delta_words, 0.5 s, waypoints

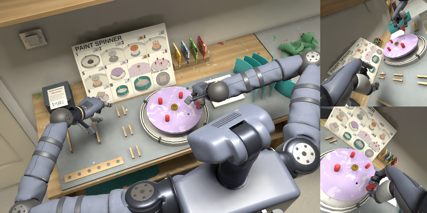R 125 1047 754, 0 100 0, -33 1 95, 10, tips 15 32 124, 24 57 125, 6 58 125, -10 42 56, -22 42 51. L -255 1019 681, 13 97 21, -52 25 -82, 23, tips 16 -34 124, 15 -101 125, 6 -44 75, -10 -40 66, -21 -39 59. Base. Camera 1199, -2 82 58, 100 3 0

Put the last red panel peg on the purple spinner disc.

R left 37 down 20 near 4 tipaway 0 close 10t501513496i499493498m500494498r500499501l501500500 L right 0 close 1t500503500i500505500m500500500r500500501l500500500 B500500500
